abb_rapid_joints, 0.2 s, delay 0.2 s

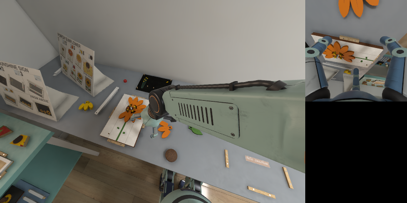R joints -49 -1 126 0 33 -115, 238 322 99, 5 28 -96, -95 30 4, 126, tips 0 -71 147, 61 35 146, -61 35 146. Torso joints 117. Base. Camera 58 232 574, 53 18 -83, 32 -95 0
MoveAbsJ [-48.7,-1.3,126.3,-0.1,32.8,-115.2], vmax, fine, tool0;
g_MoveTo 125.9;
Set_thumb [0.0,-71.3,146.5];
Set_index [61.4,35.4,146.5];
Set_middle [-61.2,35.3,146.4];
Set_torso [117.1];
Set_base [0.0,0.0,0.0];

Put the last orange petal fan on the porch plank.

MoveAbsJ [-38.1,1.8,126.1,11.5,39.6,-149.5], vmax, fine, tool0;
g_MoveTo 126.2;
Set_thumb [0.0,-71.5,146.6];
Set_index [61.6,35.5,146.4];
Set_middle [-61.1,35.1,146.4];
Set_base [-0.1,0.1,0.0];
